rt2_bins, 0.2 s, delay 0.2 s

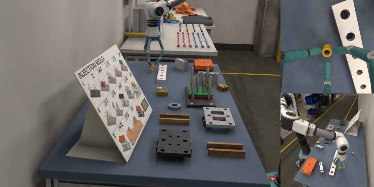R 551 -612 51, 0 1 -100, -37 93 1, 28, tips 0 -20 199, 18 11 199, -18 11 199. Base. Camera 1092 1216 532, -24 -91 -33, -97 25 1

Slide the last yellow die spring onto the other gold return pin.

0 128 128 124 128 128 128 213 128 128 128 128 128 128 128 128 128 128 128 128
